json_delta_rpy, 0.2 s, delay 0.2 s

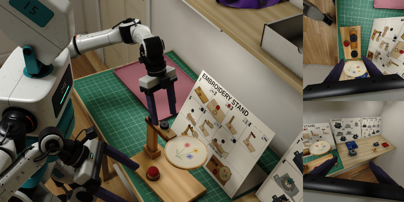R 461 -383 344, 76 7 -64, 9 -100 0, 128. L 510 -25 281, 18 -21 -96, 65 76 -5, 74. Base. Camera 621 -1086 1275, -11 75 -65, 99 14 0

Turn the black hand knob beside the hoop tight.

{"left": {"position": {"x": -16.4, "y": -4.4, "z": 16.2}, "rotation": {"roll": -6.2, "pitch": -8.8, "yaw": -3.0}}}
